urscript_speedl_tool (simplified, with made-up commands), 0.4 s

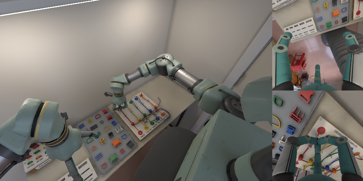R -117 717 508, -4 100 1, 72 2 70, 0, tips 0 -9 133, 8 4 132, -5 3 133. L -207 467 135, 0 100 0, 62 0 78, 142, tips 0 82 147, 71 -41 147, -71 -41 147. Base. Camera 1537, 0 73 69, 100 1 0

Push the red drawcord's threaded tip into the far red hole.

right: speedl(in_tool([0.010, 0.006, -0.003, 0.01, 0.03, 0.01]), a=5)
right: rq_move(255)
right: set_thumb([0.000, 0.000, 0.000])
right: set_index([0.000, 0.000, 0.000])
right: set_middle([0.000, 0.000, 0.000])
left: speedl(in_tool([0.000, 0.001, 0.000, 0.00, 0.00, 0.00]), a=5)
left: rq_move(0)
left: set_thumb([0.000, 0.000, 0.000])
left: set_index([0.000, 0.000, 0.000])
left: set_middle([0.000, 0.000, 0.000])
set_base([0.000, 0.000, 0.000])
